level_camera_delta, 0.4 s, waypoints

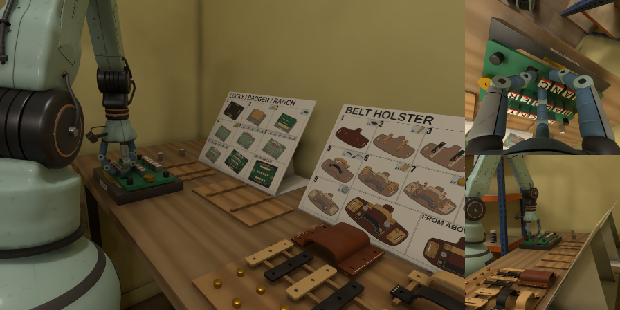R -312 276 791, -2 100 3, -59 -4 81, 25, tips 0 -20 147, 19 10 147, -19 10 147. Base. Camera 337, 1 27 96, 100 -3 0

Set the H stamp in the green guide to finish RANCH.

R504471511500505500505t500497500i502502500m498501500 B500500500
